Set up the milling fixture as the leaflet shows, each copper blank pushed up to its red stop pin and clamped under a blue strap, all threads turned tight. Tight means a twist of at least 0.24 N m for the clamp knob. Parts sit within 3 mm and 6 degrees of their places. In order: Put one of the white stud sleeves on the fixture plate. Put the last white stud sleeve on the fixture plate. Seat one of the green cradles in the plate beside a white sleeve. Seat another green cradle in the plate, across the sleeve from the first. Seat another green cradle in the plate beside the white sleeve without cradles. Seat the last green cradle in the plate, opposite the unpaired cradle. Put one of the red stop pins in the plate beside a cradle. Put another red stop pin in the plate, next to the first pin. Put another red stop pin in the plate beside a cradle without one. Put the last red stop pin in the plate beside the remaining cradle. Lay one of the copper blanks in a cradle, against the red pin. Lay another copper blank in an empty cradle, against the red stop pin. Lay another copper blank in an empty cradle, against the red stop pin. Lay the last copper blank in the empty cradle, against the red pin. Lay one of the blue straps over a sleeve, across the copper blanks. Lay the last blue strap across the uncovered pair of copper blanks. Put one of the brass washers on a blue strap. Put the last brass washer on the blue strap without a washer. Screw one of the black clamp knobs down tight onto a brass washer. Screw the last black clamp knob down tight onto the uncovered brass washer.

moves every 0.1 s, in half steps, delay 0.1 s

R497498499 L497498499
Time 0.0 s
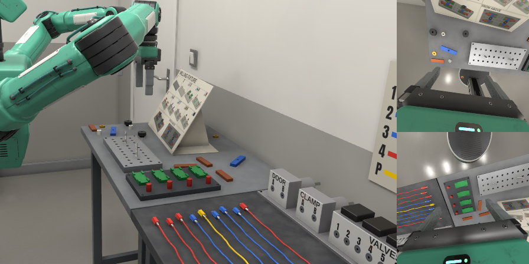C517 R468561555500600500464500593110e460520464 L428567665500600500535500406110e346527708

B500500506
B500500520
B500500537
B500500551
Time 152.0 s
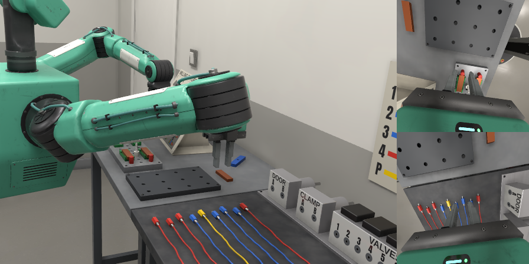C517 R527605523500600500591500542025e516539431 L477604582501600500409500459028e416536651

R499500498 L527502497500500500516
R495496502 L552504499
L572508499500498500500
L584510498
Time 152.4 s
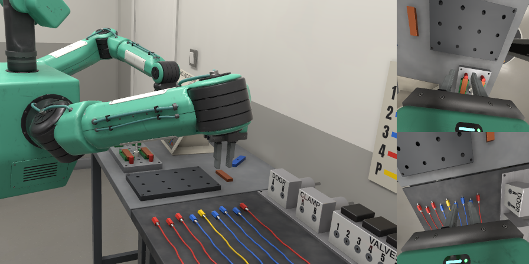C517 R528605522500600500591500541025e516539431 L486605581500600500409500459044e423539646

L592510497e552518455
L592510497501498497500e556518447
L592510497e555522446
L592510497e555528441
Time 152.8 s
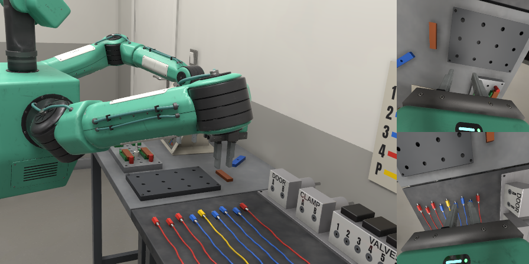C517 R528605522500600500591500541025e516539431 L504608580499600500409499458044e432542639

L592514497501498497500e556530434
L591520498e555536430
L580534493e551546432
L565552489e544548435
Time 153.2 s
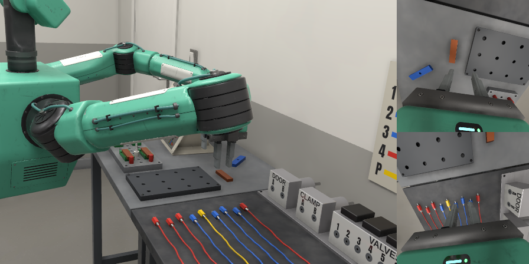C517 R528605522500600500591500541025e516539431 L527612579499600500410499457044e446550621

L540562487
L519562488
L506550489
L504532489
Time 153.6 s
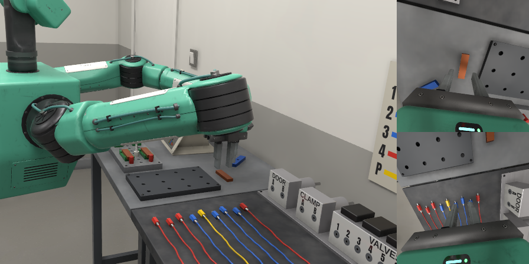C517 R528605522500600500591500541025e516539431 L535626576500600500410500457044e451559615

L501514493500498500500
hold
L496498502
hold
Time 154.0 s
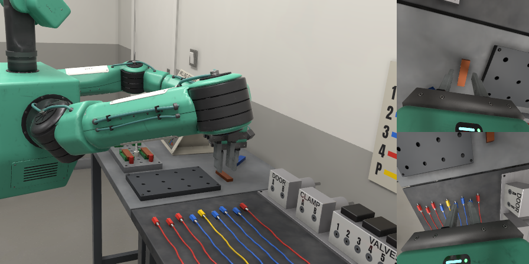C517 R528605522500600500591500541025e516539431 L536629575500600500410500456044e452561613

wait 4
L496498502
hold
hold
hold
L495510498
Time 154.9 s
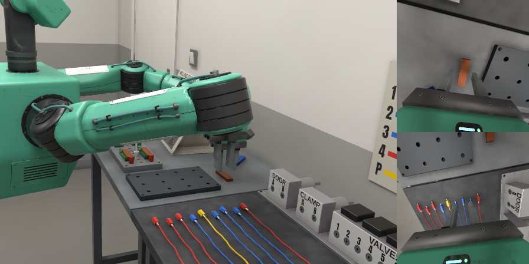C517 R528605522500600500591500541025e516539431 L536629575500600500410500456044e451561614

L497524497
L497528499
L497524499
L496512500
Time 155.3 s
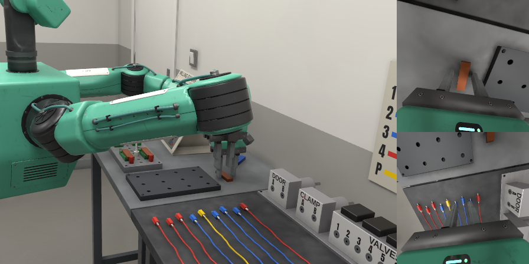C517 R528605522500600500591500541025e516539431 L536634575500600500410500456044e452564613

hold
L496498502
L496498502500500500466
hold
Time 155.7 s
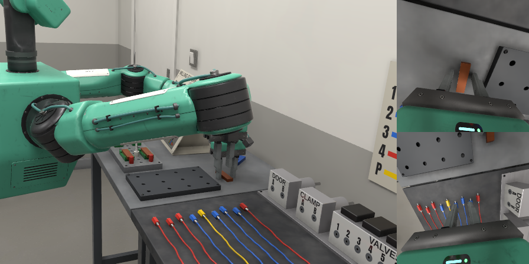C517 R528605522500600500591500541025e516539431 L536635575500600500410500456044e452564613

hold
hold
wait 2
L497470499e499482494
L496440500e497466497
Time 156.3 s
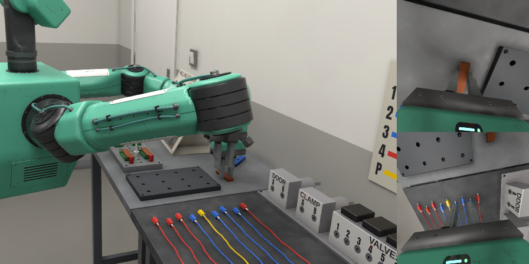C517 R528605522500600500591500541025e516539431 L536635575499600500410500456022e452563613

L491414504e493456503
L481408512500502500500e487454515
L459418531e471450543
L435440546
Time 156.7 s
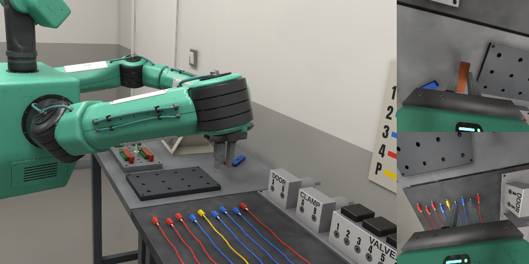C517 R528605522500600500591500541025e516539431 L533617577500600500410500457021e447551619

L419466559
L412486564e438482588
L410496563e434486583
L410498563e431490578
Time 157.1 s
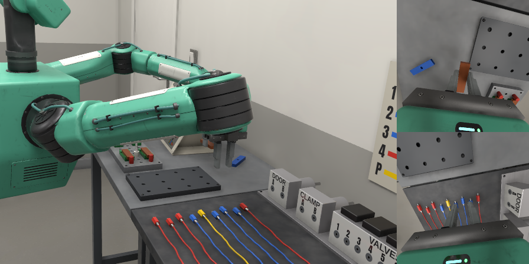C517 R528605522500600500591500541025e516539431 L516611590501600501410501457021e433546639

L410500563498502501500e429492572
L411498565
L411498565
L411500565501500502500
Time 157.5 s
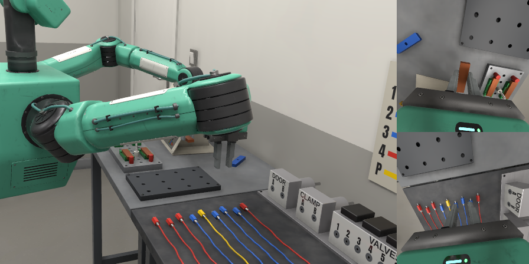C517 R528605522500600500591500541025e516539431 L497611603501600500409501458021e416544655

L411500565e417500554
L410500563e411500550
L410498563e408504545
L411500565500502500500e406506539
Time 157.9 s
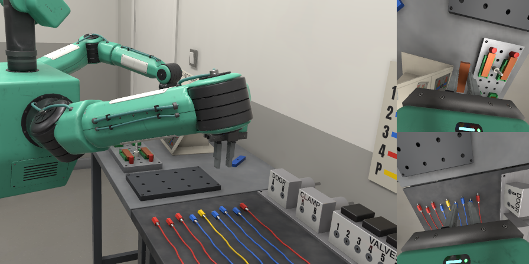C517 R528605522500600500591500541025e516539431 L480611615501600500409501458021e401544663

L411500565e400512537
L412500564e402514530
L415504561e405514522
L423512553
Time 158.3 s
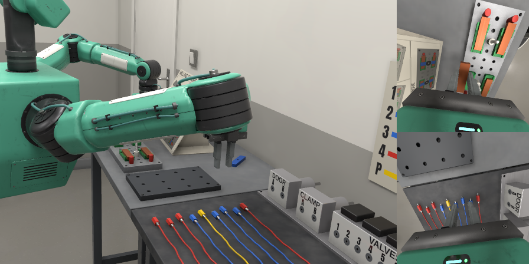C517 R528605522500600500591500541025e516539431 L459611631501600500409501458021e372547672

L450530535
L477544517
L493540505
L497528499
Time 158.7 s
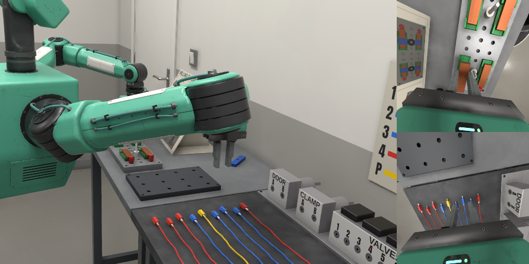C517 R528605522500600500591500541025e516539431 L450619638501600500409501458021e365552674

L497514497
L497502497500502500500
hold
hold
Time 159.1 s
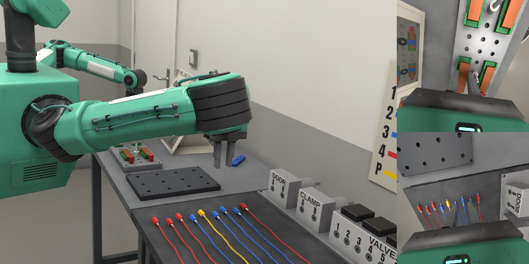C517 R528605522500600500591500541025e516539431 L450622638500600500409500459021e365553675

hold
hold
hold
L499498498
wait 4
L499496498
hold
hold
hold
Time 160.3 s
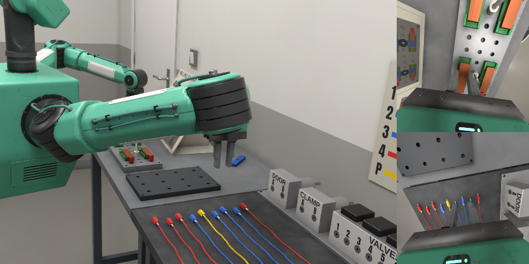C517 R528605522500600500591500541025e516539431 L450622638500600500409500459021e366553674

L498500501
L498504501
L496506502
L496506502
L498508501500502500500
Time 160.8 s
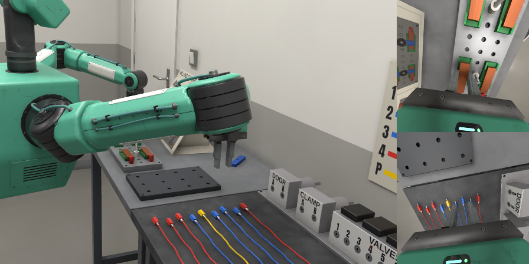C517 R528605522500600500591500541025e516539431 L450623638500600500409500459021e365553675

L498508501
L498506501
L498506501
L498506501
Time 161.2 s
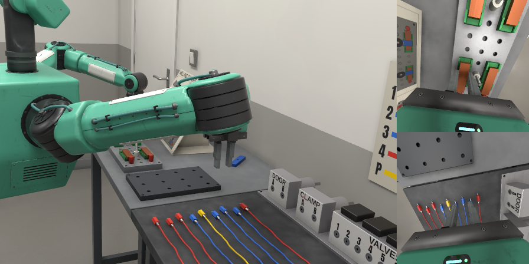C517 R528605522500600500591500541025e516539431 L450625639500600500408500460021e366554675

L498506501
L498504501
L497502503e502496499
hold
